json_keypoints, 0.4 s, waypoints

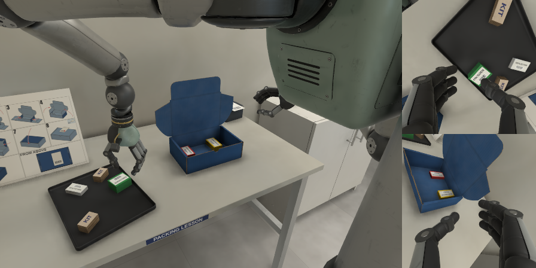R 503 -226 205, 73 51 -47, 67 -40 62, 37, tips 0 -28 145, 23 26 147, 0 26 147, -23 27 146. L 473 335 114, 2 6 -100, 54 84 6, 45, tips 0 32 145, 23 -31 147, 0 -31 147, -23 -31 147. Base. Camera -190 439 577, 76 -43 -48, -48 -88 2
{"right": {"points": [416.0, -286.8, 260.9, 484.1, -214.9, 187.4, 522.3, -237.4, 222.6], "thumb": [0.0, -27.8, 144.9], "index": [23.0, 26.4, 146.8], "middle": [0.0, 26.5, 146.6], "ring": [-23.0, 26.7, 146.3]}, "left": {"points": [470.7, 327.6, 233.3, 490.5, 362.0, 115.5, 455.7, 307.3, 111.6], "thumb": [0.0, 31.9, 144.9], "index": [23.0, -30.8, 146.9], "middle": [0.0, -30.7, 146.5], "ring": [-23.0, -30.7, 146.9]}, "base": [0.0, 0.0, 0.000]}

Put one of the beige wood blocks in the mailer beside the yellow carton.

{"right": {"points": [416.3, -286.4, 260.9, 484.5, -214.7, 187.3, 522.6, -237.2, 222.6], "thumb": [0.0, -28.0, 144.9], "index": [23.0, 26.9, 146.8], "middle": [0.0, 26.3, 146.6], "ring": [-23.0, 27.0, 146.4]}, "left": {"points": [386.5, 470.1, 214.4, 409.1, 492.7, 94.2, 362.9, 446.9, 94.5], "thumb": [0.0, 32.2, 144.9], "index": [23.0, -30.1, 146.8], "middle": [0.0, -30.1, 146.5], "ring": [-23.0, -30.0, 146.9]}, "base": [0.2, 0.1, 0.000]}
